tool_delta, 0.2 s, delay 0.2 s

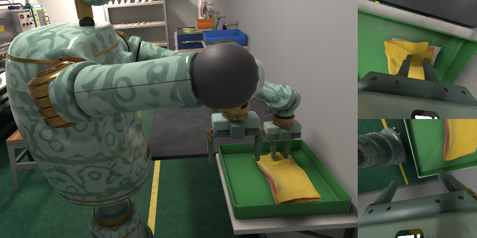R 117 413 635, 0 100 0, 100 1 1, 110. L 311 545 835, 0 100 0, 100 0 1, 32. Base. Camera 583, -3 42 91, 100 7 0

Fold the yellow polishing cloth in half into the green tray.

R500500500 L502499510500500500500 B500500500
